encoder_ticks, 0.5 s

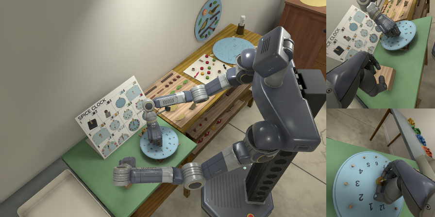R joints 4 50 -35 48 63 -91 -88, 527 -24 45, 0 -1 -100, -34 94 -1, 13, tips 17 27 106, 17 66 108, 7 43 74, -10 40 66, -21 39 59. L joints 15 63 -4 41 42 -103 -84, 617 220 157, 0 0 -100, -14 99 0, 9, tips 17 -30 106, 18 -64 108, 7 -44 74, -10 -40 66, -21 -39 60. Torso joints 607. Base. Camera 353 739 1296, 11 -62 -77, -99 -9 -7
2099,2620,1654,2596,2760,1007,1051,13,17,27,106,17,66,108,7,43,74,-10,40,66,-21,39,59,2214,2766,2000,2515,2525,876,1090,9,17,-30,106,18,-64,108,7,-44,74,-10,-40,66,-21,-39,60,607,0,0,2048

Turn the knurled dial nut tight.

2163,2456,1678,2860,2586,1151,1458,0,19,43,99,21,50,100,7,43,70,-10,40,61,-20,39,56,2214,2766,2000,2516,2525,875,1090,9,17,-30,106,18,-64,108,7,-44,73,-10,-40,66,-21,-39,60,607,0,0,2048
